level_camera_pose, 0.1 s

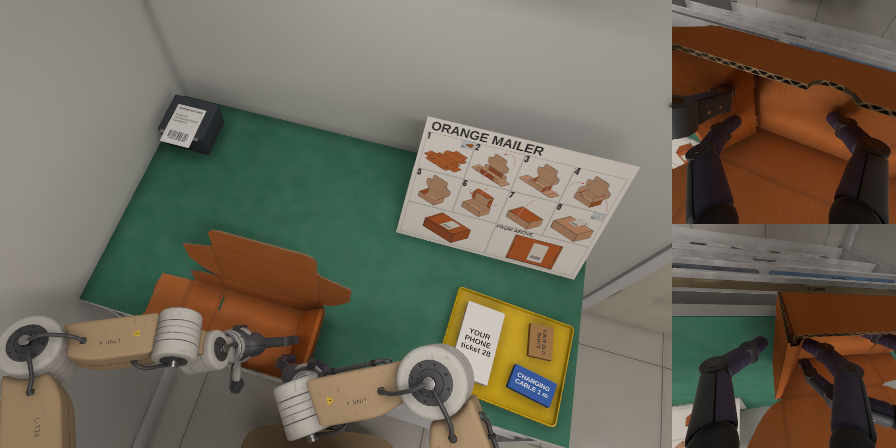R -60 1047 158, -7 91 42, -97 -17 20, 39, tips 0 -27 146, 0 29 147. L -140 1058 209, 34 90 28, -94 33 8, 101, tips 0 59 146, 0 -59 147. Base. Camera 1896, 0 91 41, 100 0 0
R485762290493591542403483520039t500500500i500500500 L465764302534590528406533508101t500500500i500500500 B500500500

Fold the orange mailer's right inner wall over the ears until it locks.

R485766290494591542403484520038i500499500 L465767302536590526407535508113t500511498i500499500
